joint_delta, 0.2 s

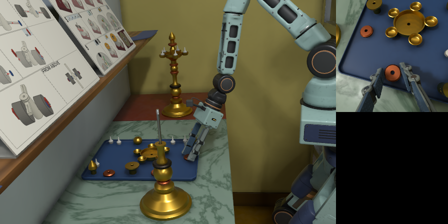R joints 16 41 17 134 -33 -19 -12, 471 92 29, 39 33 -86, 64 -77 0, 40. Torso joints 364. Base. Camera 110 1185 630, 34 -87 -36, -94 -34 -7

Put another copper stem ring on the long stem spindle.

R528460536510484536524491
